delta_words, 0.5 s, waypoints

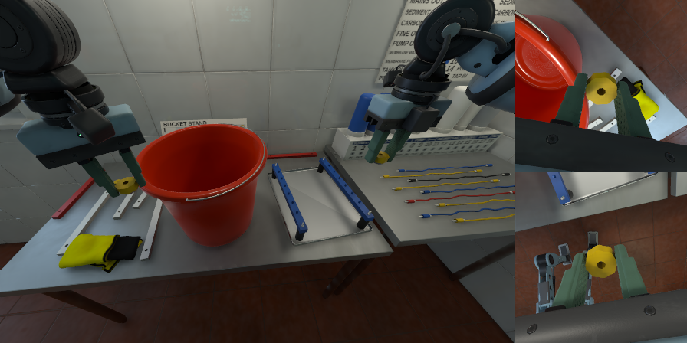R 263 211 305, 0 100 0, 99 0 11, 30. L -229 208 216, 0 100 0, -80 0 -60, 31. Base. Head 0 40. Camera 615, 0 64 77, 100 0 0

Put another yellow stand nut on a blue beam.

R down 1 tipaway 0 close 9 L right 1 tipaway 0 close 10 B617407391 E502501
